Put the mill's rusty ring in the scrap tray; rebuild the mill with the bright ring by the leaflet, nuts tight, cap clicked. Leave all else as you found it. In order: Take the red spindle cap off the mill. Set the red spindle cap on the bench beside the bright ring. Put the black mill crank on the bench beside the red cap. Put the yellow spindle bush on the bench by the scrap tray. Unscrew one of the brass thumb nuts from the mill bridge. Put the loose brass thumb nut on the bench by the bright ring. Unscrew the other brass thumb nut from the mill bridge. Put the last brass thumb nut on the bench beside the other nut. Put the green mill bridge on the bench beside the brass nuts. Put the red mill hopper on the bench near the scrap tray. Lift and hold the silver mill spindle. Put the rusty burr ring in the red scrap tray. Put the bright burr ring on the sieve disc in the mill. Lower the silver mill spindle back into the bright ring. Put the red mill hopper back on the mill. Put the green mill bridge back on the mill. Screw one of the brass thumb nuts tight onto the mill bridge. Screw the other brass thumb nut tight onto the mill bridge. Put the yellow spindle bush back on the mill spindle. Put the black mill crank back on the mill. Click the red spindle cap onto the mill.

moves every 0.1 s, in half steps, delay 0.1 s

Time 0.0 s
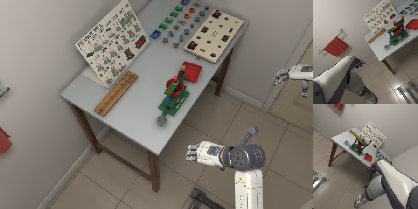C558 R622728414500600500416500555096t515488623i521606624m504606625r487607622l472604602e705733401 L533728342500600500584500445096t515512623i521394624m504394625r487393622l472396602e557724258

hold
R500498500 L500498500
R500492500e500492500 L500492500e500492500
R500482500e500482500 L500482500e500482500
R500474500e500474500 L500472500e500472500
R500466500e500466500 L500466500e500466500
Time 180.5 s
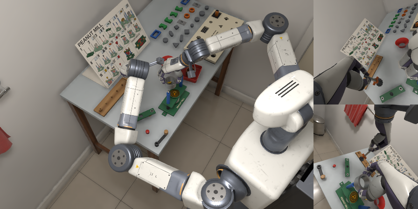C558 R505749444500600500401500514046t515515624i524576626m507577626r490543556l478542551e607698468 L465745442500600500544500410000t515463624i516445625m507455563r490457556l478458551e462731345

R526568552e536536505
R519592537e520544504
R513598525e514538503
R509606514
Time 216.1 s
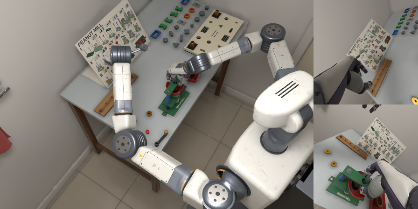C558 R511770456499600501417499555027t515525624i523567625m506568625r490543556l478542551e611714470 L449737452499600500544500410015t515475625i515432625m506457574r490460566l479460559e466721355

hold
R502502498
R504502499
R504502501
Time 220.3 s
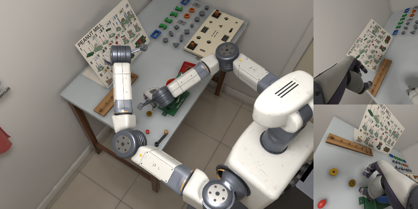C558 R480793437501600499456501590038t515521624i523573625m506573625r490540566l479539560e565724454 L449737452499600500544500410015t515475625i515432625m506457574r490460566l479460559e466721355

R487556493502512502500e479534475
R495532497502506500500
R500512500500502500500
R502502500
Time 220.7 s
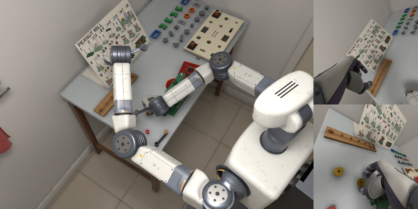C558 R478803435500600500463500593038t515521624i523573625m506573625r490540566l479539560e559731448 L449737452499600500544500410015t515475625i515432625m506457574r490460566l479460559e466721355

hold
hold
hold
R502512500
R504524503
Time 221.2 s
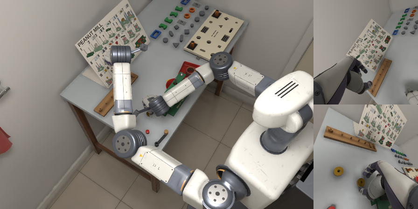C558 R478803435500600500463500593038t515521624i523573625m506573625r490540566l479539560e560732448 L449737452499600500544500410015t515475625i515432625m506457574r490460566l479460559e466721355

R504530503
R500524502
R498514500
hold
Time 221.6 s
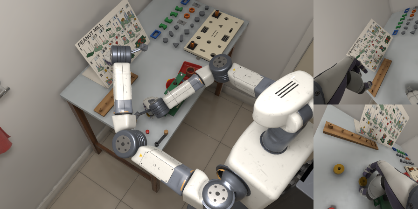C558 R478809436500600499463501593038t515521624i523573625m506573625r490540566l479539560e560735447 L449737452499600500544500410015t515475625i515432625m506457574r490460566l479460559e466721355

hold
Rt500506500i500495500m500494500
Rt500512500i500489500m500488500
Ri500489500m500489500
Rt501501499i500501500m500500499l500500499
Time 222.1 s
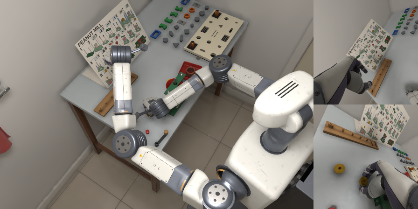C558 R478809436500600500463501593027t515526624i523568625m506567626r490540566l479539560e560735447 L449737452499600500544500410015t515475625i515432625m506457574r490460566l479460559e466721355

Rt502508497i499500499m500500498r500500498l500501498
Rt502515495i499496498m500497497r500500497l501500497
Rt501514496i499493498m500494498r500500497l501500497
Rt501514497i499491498m500492498r500500497l501500497
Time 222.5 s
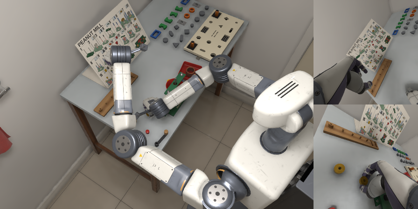C558 R478809436500600499463501593024t516529623i523568625m506567625r490540564l479539558e560735447 L449737452499600500544500410015t515475625i515432625m506457574r490460566l479460559e466721355

Rr500500497
Ri499491498r500500497l500500498
Rt501514496r500500497l500500498
Rt500509498i499495499m500496499l500501498
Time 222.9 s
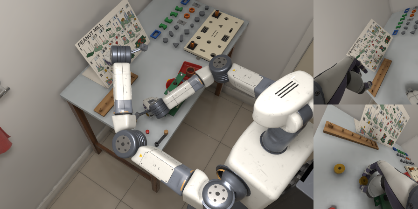C558 R478809436500600499463501593023t515528624i524567625m506565625r490540560l479539555e560735447 L449737452499600500544500410015t515475625i515432625m506457574r490460566l479460559e466721355

R500490500500496500500r500501498l500501498
R500474500500490500500r500501498l500501498
R502460500500480500500
R502452500500470500500e521462527
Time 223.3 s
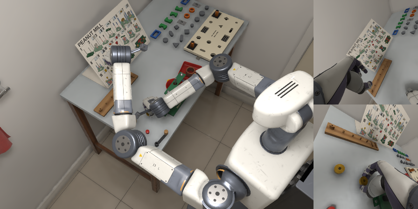C558 R478807436500600500460501592024t515528624i523567625m506566625r490541558l478540552e560734448 L449737452499600500544500410015t515475625i515432625m506457574r490460566l479460559e466721355

R502448502500462500500r500501499l500501499e530456533
R504448503500460500500e530458531
R505450503500462500500t501512497i500493498m500495498r499502499
R505450505500462500500t501513496m500494497
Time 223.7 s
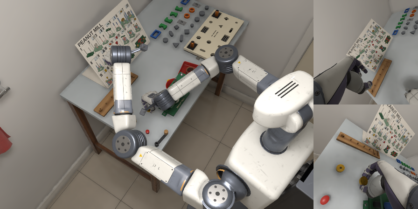C558 R479796436500600500439500579024t515528624i523567625m506566625r490541556l478541551e566726454 L449737452499600500544500410015t515475625i515432625m506457574r490460566l479460559e466721355

R507450506500460500500t501515496i499492498
R507450506500460500500
R509450508500462500500
R510450510498462500500e537466520
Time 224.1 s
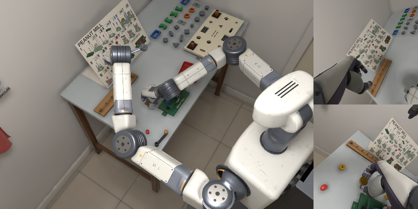C558 R480786437501600500419500559023t515528624i524567625m507565625r490543556l478542551e573719459 L449737452499600500544500410015t515475625i515432625m506457574r490460566l479460559e466721355

R512452511498462500500e541462521
R514452511500460502500
R518454512500460500500
R518452514500462500500
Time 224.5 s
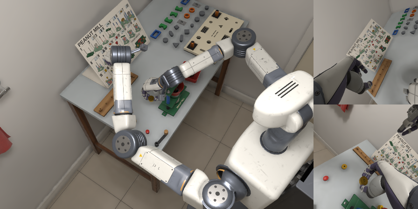C558 R483776439500600500406500534023t515529624i524567625m507566625r490543556l478542551e581712463 L449737452499600500544500410015t515475625i515432625m506457574r490460566l479460559e466721355

R519454516500462500500
R521456517500460500500
R523460519500460500500
R524462521500462500500
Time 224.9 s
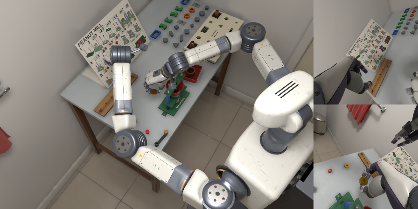C558 R487766442500600500400500507023t515529624i524567625m507566625r490543556l478542551e589708466 L449737452499600500544500410015t515475625i515432625m506457574r490460566l479460559e466721355

R528464524500462500500
R530466525500460500500
R532470525500460500500
R533472527500460500500
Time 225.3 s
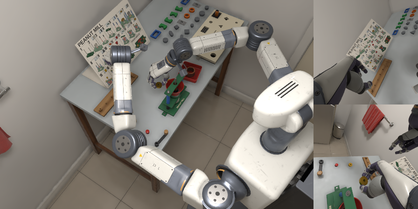C558 R492759447500600500402500479023t515529624i524567625m507566625r490543556l478542551e596708468 L449737452499600500544500410015t515475625i515432625m506457574r490460566l479460559e466721355

R533478527500462498500e516506503
R535480530500462498500e514502503 Le500500500
R537484530500460500500e510504502
R539490531500460500500
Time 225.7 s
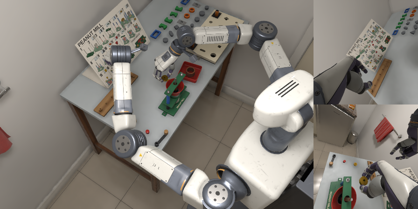C558 R499754453500600500412500453023t515529624i524567625m507566625r490543556l478542551e600709469 L449737452499600500544500410015t515475625i515432625m506457574r490460566l479460559e466721355

R538492533500460500500
R541498531500462500500
R539502531500462500500
R539506531500462498500
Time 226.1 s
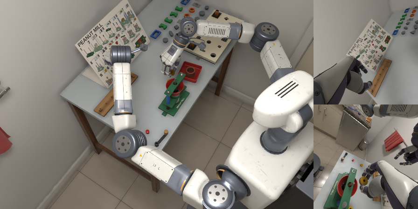C558 R507752459500600500429500430023t515529624i524567625m507566625r490543556l478542551e603712469 L449737452499600500544500410015t515475625i515432625m506457574r490460566l479460559e466721355

R537512530500460498500
R535518530500460500500
R531526527500462500500t502515496i499491498m499494499e486506499
R528534522500462498500t502509497i499494498m499497499
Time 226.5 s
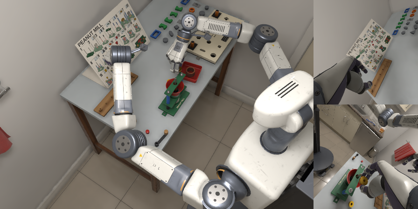C558 R515754465500600500451500413023t515529624i524567625m507566625r490543556l478542551e602714469 L449737452499600500544500410015t515475625i515432625m506457574r490460566l479460559e466721355

R519538516500466498500m500497499
R511540508500472500500
R504530503500482500500
R502514502
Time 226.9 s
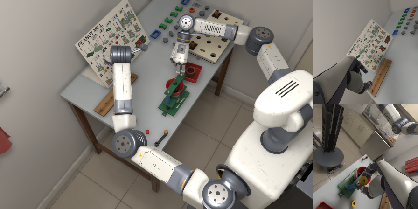C558 R520762469500600500474500404024t515528624i524567625m506566625r490543556l478542551e598717468 L449737452499600500544500410015t515475625i515432625m506457574r490460566l479460559e466721355

Rt501511498
Rm500496499
R500500498i499493498
Rt501512497
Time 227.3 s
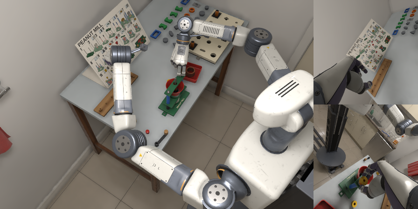C558 R520764469500600500477500403023t515528624i524567625m506566625r490543556l478542551e597718468 L449737452499600500544500410015t515475625i515432625m506457574r490460566l479460559e466721355

hold
R496502501t501513496
R493504503i499492498m500495498
R494508501
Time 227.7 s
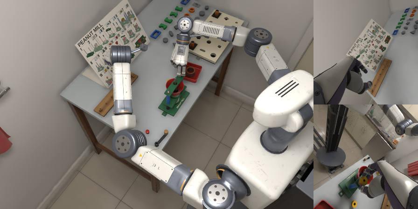C558 R520764469500600500477500403023t515528624i524567625m506566625r490543556l478542551e597718468 L449737452499600500544500410015t515475625i515432625m506457574r490460566l479460559e466721355

R498510502
R500512500
R502512500
R500512500
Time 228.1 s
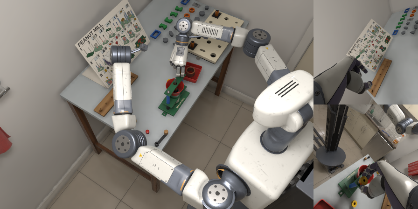C558 R519766469500600500477500403023t515528624i524567625m506565625r490543556l478542551e596719468 L449737452499600500544500410015t515475625i515432625m506457574r490460566l479460559e466721355

R500510500
Rt502514496i498492498
Rt502515496
R498500500
hold
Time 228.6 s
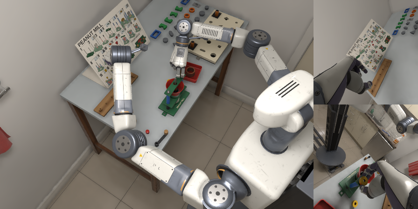C558 R519767470500600500477500403023t515528624i523567625m506565625r490543556l478542551e596720468 L449737452499600500544500410015t515475625i515432625m506457574r490460566l479460559e466721355

R500500500
hold
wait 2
R498500500500520500500t502518494i499490497m500494498
R498500500502546500500t503527490i498485496m499489496
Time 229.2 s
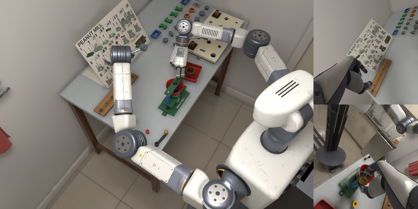C558 R519767470500600500476500403023t515528624i524567625m506565625r490543556l478542551e596720468 L449737452499600500544500410015t515475625i515432625m506457574r490460566l479460559e466721355

R500502500502574500500t503528489i498485495
R500502500500594500500t503529489i498484495m499489496e593494507
R498500500500604502500 L500500500
R498500500500604502500
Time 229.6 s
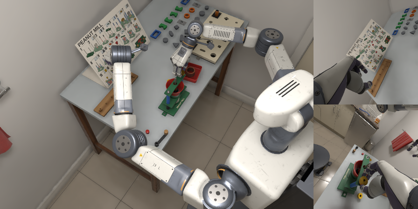C558 R519768470501600501428501431021t514529624i524566625m505564625r490543556l478542551e610720469 L449737452499600500544500410015t515475625i515432625m506457574r490460566l479460559e466721355

R498500498500596502500
R496500499500588502500e546472497
R496500499498584500500
R496500499498582500500e511494498 Le500500500
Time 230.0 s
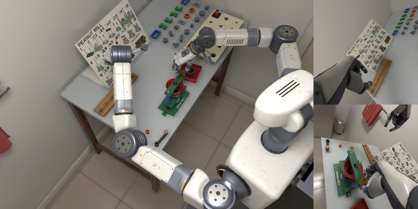C558 R520768470500600500400500491021t513528624i525565625m505564625r490543556l478542551e624715469 L449737452499600500544500410015t515475625i515432625m506457574r490460566l479460559e466721355

R494502499500582500500t507530488e496524499
R494502499500590500500e480548500
R494502499500602500500
R494502501500608500500
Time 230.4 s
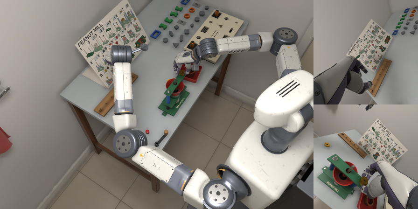C558 R520768469500600499413501550021t512529624i525565624m505564625r490543556l478542551e624719469 L450737452499600500544500410015t515475625i515432625m506457574r490460566l479460559e466721355

R494502501500610498500t507527490i497487496m500491497
R494500501500594498500t503513497i499494499m500496499
R493502503502572498500t500499500i500501500m500501500
R494502511500546498500t501498500i501502500m500502500
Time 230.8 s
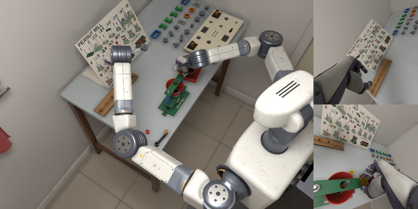C558 R520767469499600499466500594023t511527624i524565625m505564625r490543556l478542551e610722469 L449737452499600500544500410015t515475625i515432625m506457574r490460566l479460559e466721355

R498504520t502497500i500505500m500504500
R495504523t504495500i500507500m500508500r500498502l500499501
R490504520t506498500m501506500r500498506l501498505
R486504519t507503499m501504500r500500505l500499504
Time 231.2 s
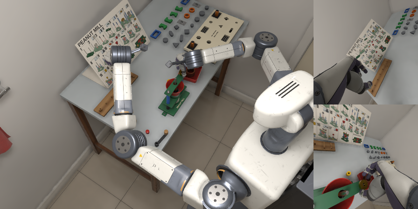C558 R518768472499600499479500598041t510515624i524571625m505571625r490541557l478541552e605723468 L449737452499600500544500410015t515475625i515432625m506457574r490460566l479460559e466721355

R485502523t507507500i499501501r500500503l500499503
R490502529t506511500r500500502l500500502
R495502532t504516499r500500502
R506504532t500519499r500500502l501500502
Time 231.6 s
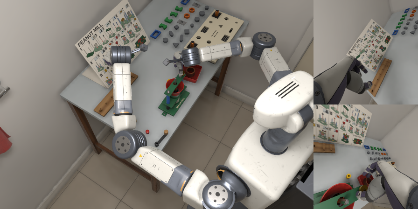C558 R516768475499600499479501598050t520508625i524573626m506573625r490541562l478540556e604724468 L449737452499600500544500410015t515475625i515432625m506457574r490460566l479460559e466721355

R515504528t495519498r500500502
R523504519t493514498r500500502l501500502
R525504505500500498500t490507499r500500502
R522502490t490500500l500500501
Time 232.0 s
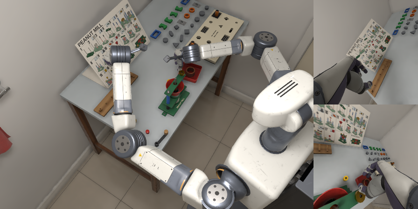C558 R517768479499600500480500598027t521531622i523573626m506573625r490541565l479540558e605723469 L449737453499600500544500410015t515475625i515432625m506457574r490460566l479460559e466721355

R516502481t492495501r500499501l500499501e510492502
R511504476t494490502e504496501
R504504472t496486503
R498504471t499481504
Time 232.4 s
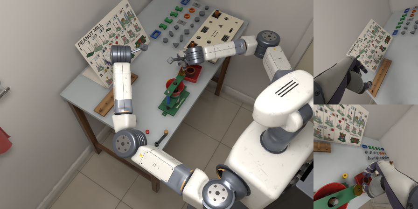C558 R521768477499600500480500598021t510537620i523573626m506573625r490540566l478539560e608722469 L449737453499600500544500410015t515475625i515432625m506457574r490460566l479460559e466721355

R489504473t503478504
R481504482t508479503
R475504493t512485502
R480504510t512495501
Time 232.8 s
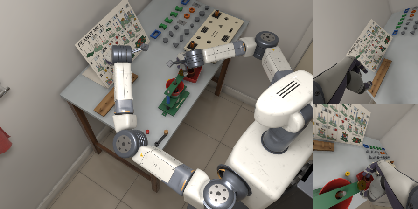C558 R519768473499600500479500598045t509513624i523573626m506573625r490540566l478539560e606723469 L449737452499600500544500410015t515475625i515432625m506457574r490460566l479460559e466721355

R486504519t508501501
R495502525t504504500
R501500527t501509500
R507500526t498513500
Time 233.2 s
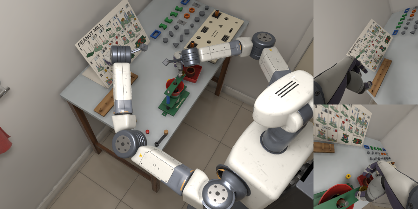C558 R516768476500600499479500598052t522506625i523573626m506573625r490540566l478539560e603724468 L449737452499600500544500410015t515475625i515432625m506457574r490460566l479460559e466721355

R512500523t495516499
R519502518t493518499
R526502512t488518498
R529502498t485514498
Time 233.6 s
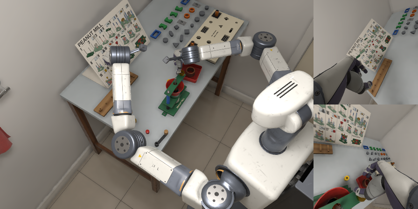C558 R516768478499600500480500598040t529518624i523573626m506573625r490540566l478539560e605723468 L448737452500600500544500410015t515475625i515432625m506457574r490460566l479460559e466721355

R527504487t482507499
R519504475t483497501
R510504471t488490502
R498506471t493484503
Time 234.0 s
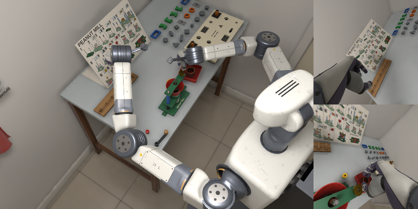C558 R521768476499600500480500598020t511538620i523573626m506573625r490540566l478539560e608724469 L449737453499600500544500410015t515475625i515432625m506457574r490460566l479460559e466721355

R489506475t499482503e484496499
R487504483t504482503
Rt509486503
Rt512493502
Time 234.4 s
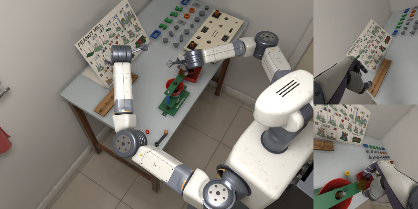C558 R519768473500600500479500598041t504517623i523573626m506573625r490540566l478539560e606723469 L449737452499600500544500410015t515475625i515432625m506457574r490460566l479460559e466721355

Rt511498501
Rt509502500
Rt506504500
Rt503506500
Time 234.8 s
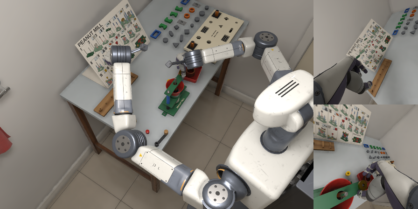C558 R519768472500600500479500598046t516512625i523573626m506573625r490540566l478539560e605723469 L449737452499600500544500410015t515475625i515432625m506457574r490460566l479460559e466721355

R494500501t502507500
R487500505t501508500
R485500513t501509499
R487500522t500510499
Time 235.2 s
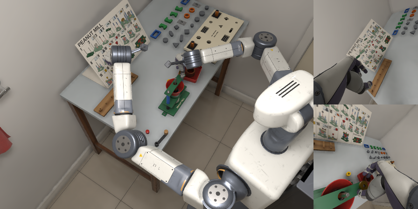C558 R518768472500600500479501598045t517513625i523573626m506573625r490540566l478539560e604723468 L449737452499600500544500410015t515475625i515432625m506457574r490460566l479460559e466721355

R492500529t499513499
R497500532t498516499
R508502532t495518498
R517502528t491517498
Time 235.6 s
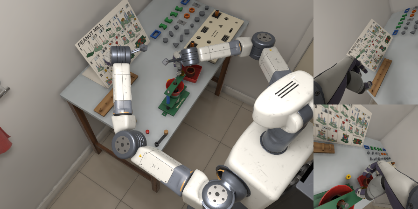C558 R515768476500600499479501598042t524516625i523573626m506573625r490540566l478539560e603723468 L449737452499600500544500410015t515475625i515432625m506457574r490460566l479460559e466721354

R523502517t489511498
R524502501t489503499
R519502488t493497500
R512500480t496494500
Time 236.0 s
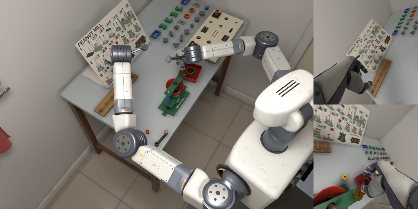C558 R519768479500600500480500598025t513533622i523573626m506573625r490540566l478539560e606723469 L449737453499600500544500410015t515475625i515432625m506457574r490460566l479460559e466721355

R507502477t499490501
R501502474t501487502
R496502473t504483503
R487500475t506483503
